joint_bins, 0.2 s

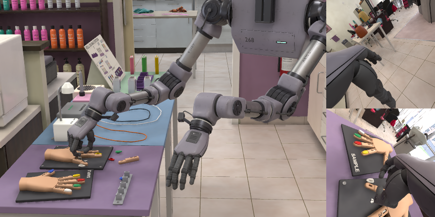R joints 12 28 82 18 -56 5, 547 -500 48, 3 -11 -99, 99 -14 4, 10, tips 15 29 108, 22 64 109, 5 44 74, -11 40 66, -27 38 59. L joints 33 -17 73 159 63 -168, 675 17 139, 14 -4 -99, -99 -11 -13, 96, tips 15 12 123, 26 -105 124, 5 -106 125, -16 -106 122, -40 -102 103. Torso joints 498. Base. Camera 1729 705 739, -78 -55 -30, -57 82 -2

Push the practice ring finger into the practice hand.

125 131 131 133 132 130 25 128 128 128 128 128 128 128 128 128 128 128 128 128 128 128 128 128 128 128 128 128 255 128 128 128 128 128 128 128 128 128 128 128 128 128 128 128 128 128 128 128
